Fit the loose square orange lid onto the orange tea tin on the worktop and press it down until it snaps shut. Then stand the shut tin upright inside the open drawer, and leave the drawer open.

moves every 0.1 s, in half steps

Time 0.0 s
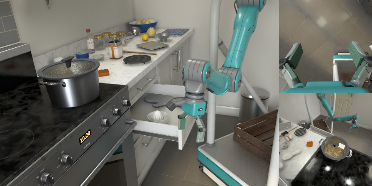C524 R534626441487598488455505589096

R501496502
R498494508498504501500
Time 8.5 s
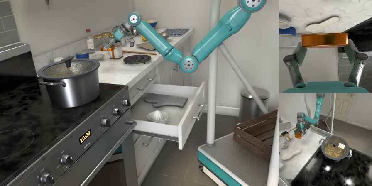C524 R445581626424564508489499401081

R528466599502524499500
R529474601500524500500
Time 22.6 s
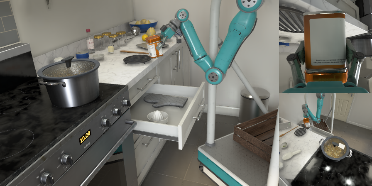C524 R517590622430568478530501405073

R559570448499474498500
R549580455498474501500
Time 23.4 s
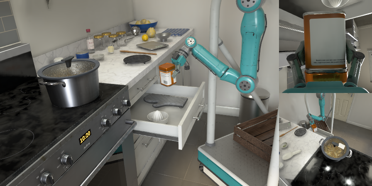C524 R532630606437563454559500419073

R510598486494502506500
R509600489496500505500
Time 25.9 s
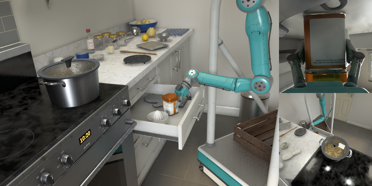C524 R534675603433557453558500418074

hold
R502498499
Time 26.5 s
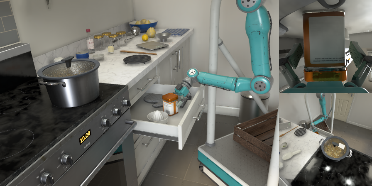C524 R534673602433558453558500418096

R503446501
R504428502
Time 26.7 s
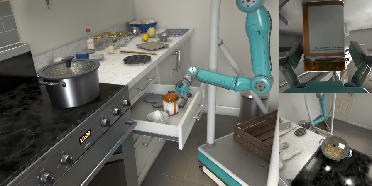C524 R534668602433558453558500418096

R507410507
R510400508
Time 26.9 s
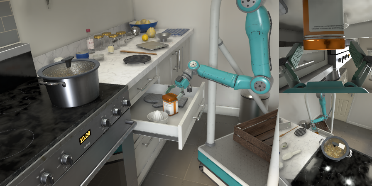C524 R535658603433558453558500418096

R510408508
R509426506
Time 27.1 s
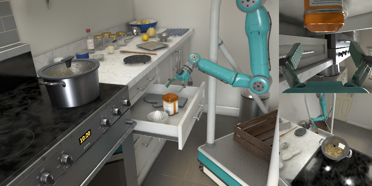C524 R536648604433558453558500418096

R508448504
R505466504
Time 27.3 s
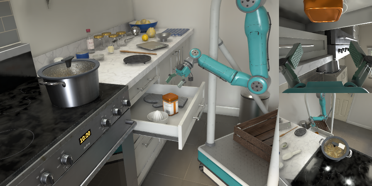C524 R537642604433558453558500418096

R502482503
hold
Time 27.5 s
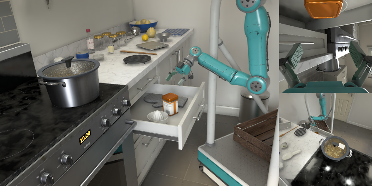C524 R537640605433558453558500418096

hold
hold
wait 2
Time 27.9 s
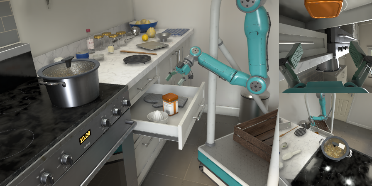C524 R537640605433558453558500418096

R501500502
hold
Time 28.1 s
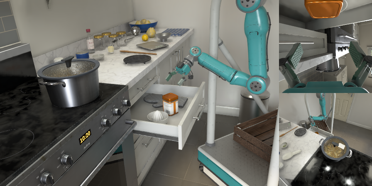C524 R537640605433558453558500418096

hold
hold
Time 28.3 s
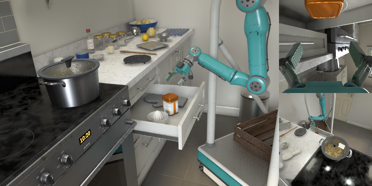C524 R537640605433557453558500418096

hold
hold
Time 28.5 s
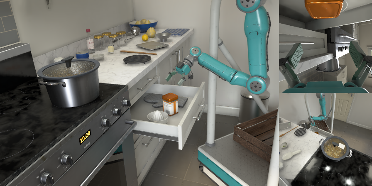C524 R537640605433558453558500418096

hold
hold
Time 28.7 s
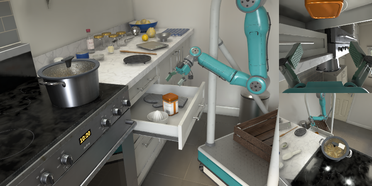C524 R537640605433558453558500418096

hold
hold
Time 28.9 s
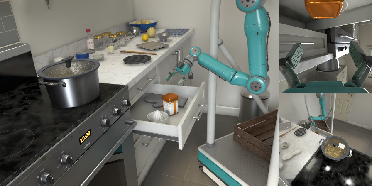C524 R537640605433558453558500418096

done
